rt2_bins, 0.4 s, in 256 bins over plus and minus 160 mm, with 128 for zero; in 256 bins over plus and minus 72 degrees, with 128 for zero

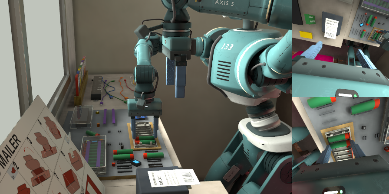R 403 91 46, 0 0 -100, 100 0 0, 62. L 360 381 285, 0 0 -100, 0 -100 0, 110. Base. Camera 517 1170 485, -10 -96 -27, -99 11 0

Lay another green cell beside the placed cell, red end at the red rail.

0 128 128 127 128 128 128 87 128 128 128 128 128 128 0 128 128 128
